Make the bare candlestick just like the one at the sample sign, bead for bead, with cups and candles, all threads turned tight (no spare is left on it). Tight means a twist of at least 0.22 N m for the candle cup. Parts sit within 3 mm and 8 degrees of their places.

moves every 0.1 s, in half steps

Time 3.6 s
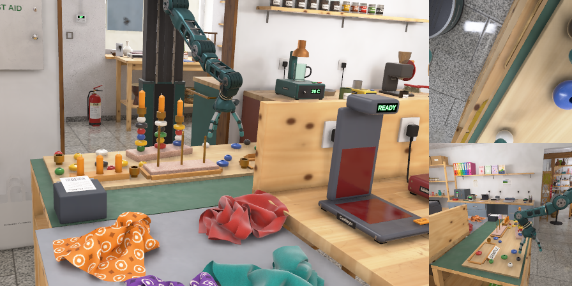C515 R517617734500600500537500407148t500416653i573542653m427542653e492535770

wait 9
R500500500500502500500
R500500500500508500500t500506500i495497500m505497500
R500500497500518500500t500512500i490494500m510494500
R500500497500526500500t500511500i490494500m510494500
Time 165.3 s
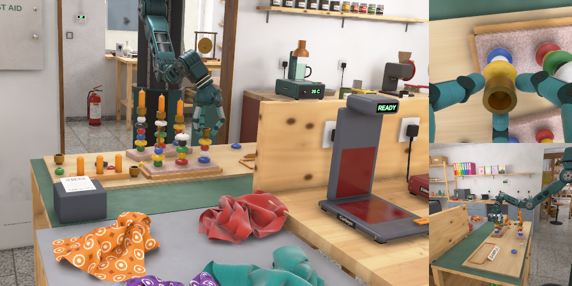C515 R499594638499600500400499507038t500473653i523513652m477514653e459550699

R501498498501384498500
R500498500501398498500t500505500i496498500m505497500
R500498500500420500500
R502500501500450500500t500505500i496498500
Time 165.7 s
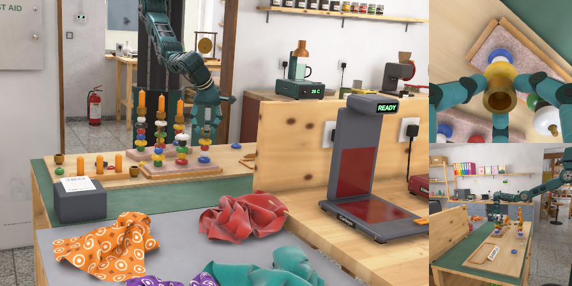C515 R499594638500600500421500439032t500475653i521512652m479512653e463532689

R502500501500478500500t500500499i498499500m501500500
R500500500500506500500t500504498i495497498m506496497
R498500499500534500500t500508497i489494495m512493494
R498500499500562500500t500512496i486492493m515491493
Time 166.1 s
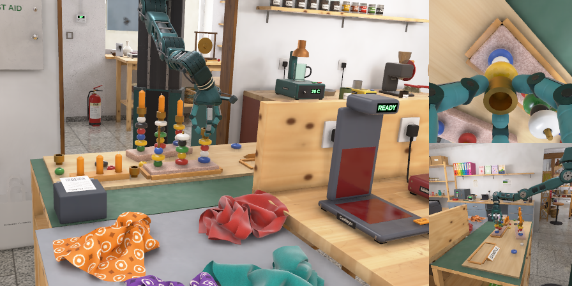C515 R500594638500600500421500439029t500477652i520511652m480512653e463532689

R499500502500588500500
R499500502500604500500m514492493
R499500502500612500500
R499500502498614499500
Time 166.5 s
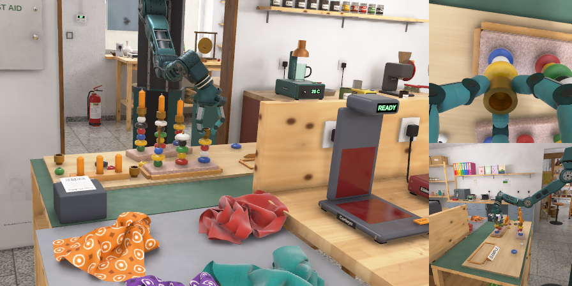C515 R500594638500600501400500494028t500478652i519511652m481511652e459549699

R499500502498616499500
R499498502500604500500t500506498i493496497m508495497
R500498500500582500500t500501500i499500500m501500500
R502498501499554502500t500499500i501500500m499500500
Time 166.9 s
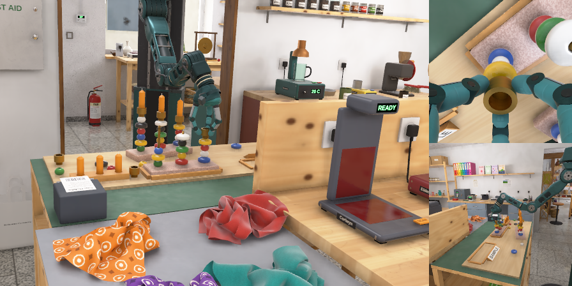C515 R500594638501600500429500570029t500477653i520511652m480512653e460557707

R500500500499526502500t500498500i501501500m499501500
Rt500498499i502501499m499501499
Rt500498499m498501499
Rt500498500i502501500
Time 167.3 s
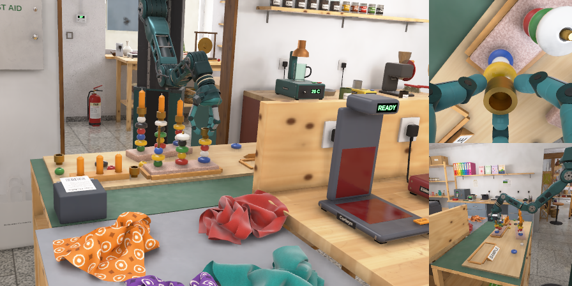C515 R499594638500600500438500578035t500474652i522513652m478513652e461558708

R502500501500490500500
R500500503500468500500m499501500
R499500502500440500500t500499500i501501500
R498500499502412501500
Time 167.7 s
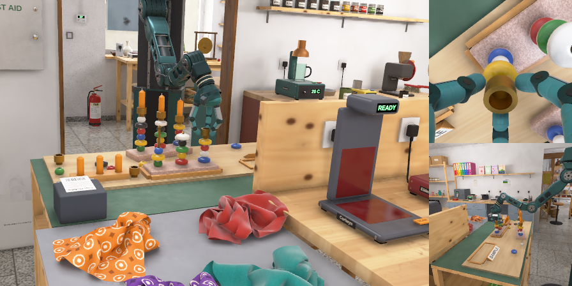C515 R500594638500600500422500562037t500473652i523513652m476514652e460557707

R498498499502394501500
R500498497501386498500
R500500497501384498500
R501500498501386498500
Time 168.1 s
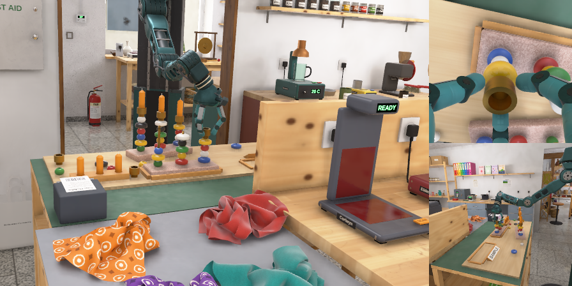C515 R499595638499600500403499477038t500473652i524514652m476514652e460547697

R500498500501396498500t500505500i496498500m504498500
R500498500501418498500
R500498500500446500500t500505500i496498500m504498500
R499500502500474500500t500499500i496498500m504498500
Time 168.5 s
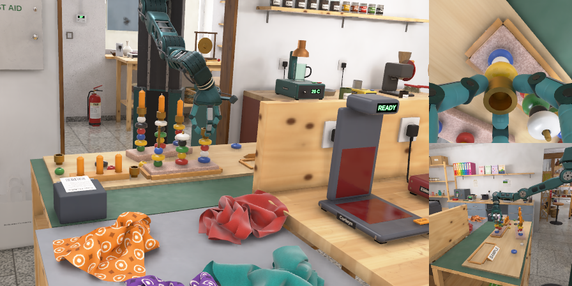C515 R500594638500600500427500432031t500476653i521512652m479512653e463529687

R500500500500502500500t500501500i499500500m501500500
R500500500500532500500t500505498i495497498m505497498
R500500500500560500500t500509496i490494495m510494495
R499500502500586500500t500511496i488493494m513492494
